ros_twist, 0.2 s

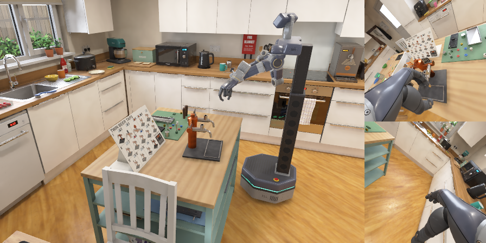R 330 -406 255, 0 0 -100, 100 0 0, 96, tips 15 -12 123, 21 106 124, 4 106 125, -13 107 122, -28 104 102. L 348 612 315, 0 0 -100, -73 -68 0, 33, tips 15 -23 124, 24 -71 126, 7 -70 126, -10 -40 66, -22 -39 59. Base. Camera -2 2194 877, 35 -84 -42, -92 -39 0

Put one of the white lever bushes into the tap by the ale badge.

right_twist: {linear: {x: 0.000, y: 0.000, z: 0.000}, angular: {x: 0.00, y: 0.00, z: 0.00}}
right_gripper: {position: 0.096}
right_thumb: {thumb_x: 0.000, thumb_y: 0.000, thumb_z: 0.000}
right_index: {index_x: 0.000, index_y: 0.000, index_z: 0.000}
right_middle: {middle_x: 0.000, middle_y: 0.000, middle_z: 0.000}
right_ring: {ring_x: 0.000, ring_y: 0.000, ring_z: 0.000}
right_little: {little_x: 0.000, little_y: 0.000, little_z: 0.000}
left_twist: {linear: {x: 0.000, y: 0.000, z: 0.000}, angular: {x: 0.00, y: 0.00, z: 0.00}}
left_gripper: {position: 0.033}
left_thumb: {thumb_x: 0.000, thumb_y: 0.000, thumb_z: 0.000}
left_index: {index_x: 0.000, index_y: 0.000, index_z: 0.000}
left_middle: {middle_x: 0.000, middle_y: 0.000, middle_z: 0.000}
left_ring: {ring_x: 0.000, ring_y: 0.000, ring_z: 0.000}
left_little: {little_x: 0.000, little_y: 0.000, little_z: 0.000}
cmd_vel: {linear: {x: -0.112, y: 0.231}, angular: {z: -0.40}}
